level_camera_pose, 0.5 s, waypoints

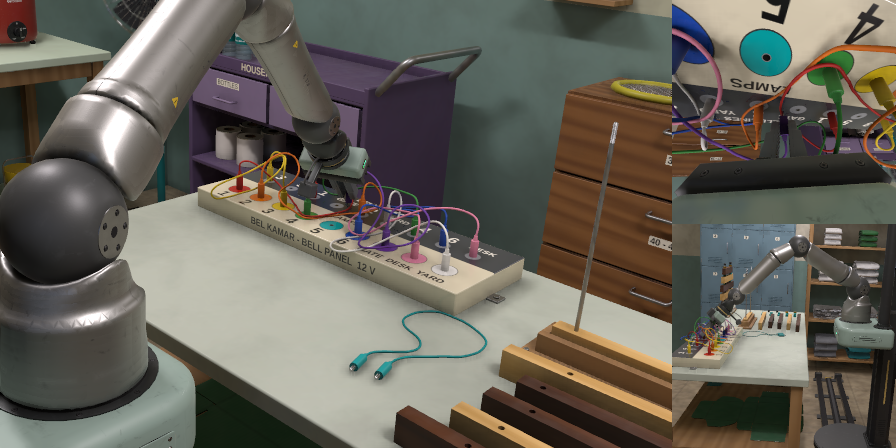R 50 497 1405, 28 74 61, -92 2 39, 11. Camera 573, 2 37 93, 100 -6 0
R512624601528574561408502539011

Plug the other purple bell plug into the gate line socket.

R507622603528574561408503539000
